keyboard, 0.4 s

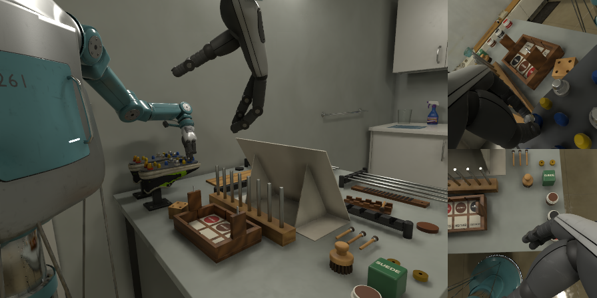R -21 -8 394, -68 66 32, 71 69 10, 96, tips 15 -12 123, 21 106 124, 4 106 125. L -156 231 1066, 1 100 1, -43 -1 90, 4, tips 17 -33 124, 16 -58 125, 7 -45 63. Base. Camera 416, -1 18 98, 100 4 0

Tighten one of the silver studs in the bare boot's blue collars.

L> a1 r1 w1 e10 z2 thumb -1 21 7 index -2 -18 6
